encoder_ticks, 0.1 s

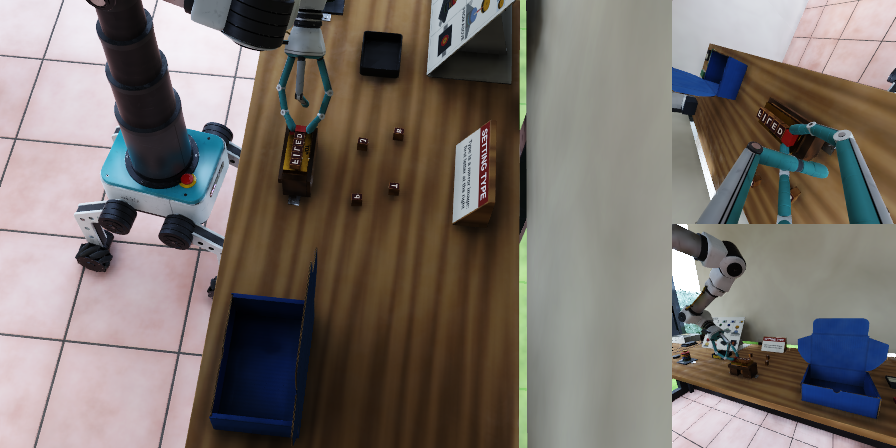R joints 87 9 -129 111 77 -99 13, 438 -144 99, 11 -69 -72, -2 72 -70, 47, tips 0 54 154, 14 8 199, -17 11 200. Torso joints 477. Base. Camera 761 -1141 1568, -11 47 -87, 97 26 2
3039,2153,583,3309,2929,921,2200,47,0,54,154,14,8,199,-17,11,200,477,0,0,2048

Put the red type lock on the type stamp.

3039,2153,583,3309,2928,921,2201,32,0,53,154,7,7,198,-11,10,199,477,0,0,2048
